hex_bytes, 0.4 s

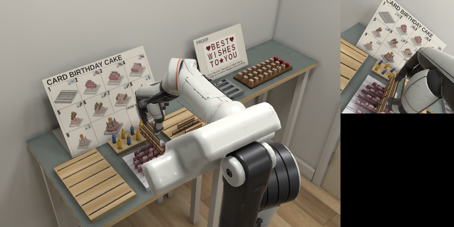R -60 773 910, -1 100 1, -56 -1 83, 27, tips 21 35 176, 21 101 178, 9 64 89, -14 61 80, -31 60 72. Base. Camera 973, 0 62 78, 100 0 0

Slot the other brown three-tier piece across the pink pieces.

7FB80187A800800800EA8800800800800800800800800800800800800800800800800800800
